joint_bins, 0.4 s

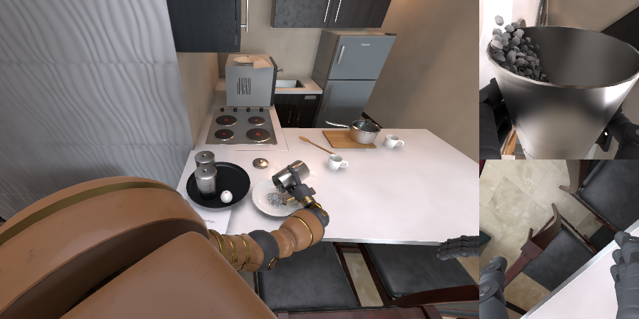R joints 53 0 62 0 -115 -90, 700 -236 1114, 0 0 -100, 0 100 0, 126, tips 0 -75 145, 23 74 147, 0 74 147, -23 74 147. L joints 37 -8 34 74 71 122, 728 356 1026, 46 88 5, -19 5 98, 85, tips 0 51 145, 23 -48 147, 0 -51 147, -23 -52 147. Torso joints 908. Camera 111 62 1643, 54 56 -63, 72 -70 0

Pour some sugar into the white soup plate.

128 128 129 128 128 128 255 128 128 128 128 128 128 128 128 128 128 128 128 137 127 120 143 124 68 142 128 128 128 128 128 128 128 128 128 128 128 128 128
